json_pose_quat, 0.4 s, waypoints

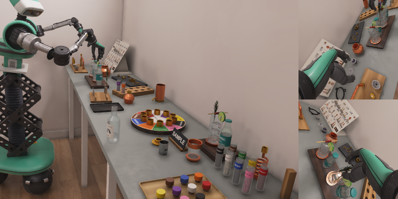R 555 -52 204, 4 5 -100, 81 58 7, 35, tips 15 21 125, 24 71 126, 7 72 126, -10 40 64, -22 41 57. L 520 359 243, 0 -1 -100, -82 57 -1, 52, tips 15 -13 124, 24 -80 125, 6 -80 125, -10 -40 66, -21 -39 59. Base. Camera 178 -2134 568, 35 89 -30, 94 -34 7
{"right": {"position": [0.555, -0.052, 0.204], "rotation": [0.008, 0.456, 0.890, 0.033], "gripper": 0.035, "thumb": [0.015, 0.021, 0.125], "index": [0.024, 0.071, 0.126], "middle": [0.007, 0.072, 0.126], "ring": [-0.010, 0.040, 0.064], "little": [-0.022, 0.041, 0.057]}, "left": {"position": [0.520, 0.359, 0.243], "rotation": [0.003, 0.461, -0.887, 0.007], "gripper": 0.052, "thumb": [0.015, -0.013, 0.124], "index": [0.024, -0.080, 0.125], "middle": [0.006, -0.080, 0.125], "ring": [-0.010, -0.040, 0.066], "little": [-0.021, -0.039, 0.059]}, "base": [0.000, 0.000, 0.000]}

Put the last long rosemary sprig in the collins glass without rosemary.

{"right": {"position": [0.555, -0.052, 0.224], "rotation": [0.004, 0.455, 0.889, 0.038], "gripper": 0.036, "thumb": [0.015, 0.020, 0.125], "index": [0.024, 0.072, 0.126], "middle": [0.007, 0.072, 0.125], "ring": [-0.010, 0.040, 0.066], "little": [-0.022, 0.040, 0.059]}, "left": {"position": [0.519, 0.359, 0.243], "little": [-0.021, -0.040, 0.059]}}
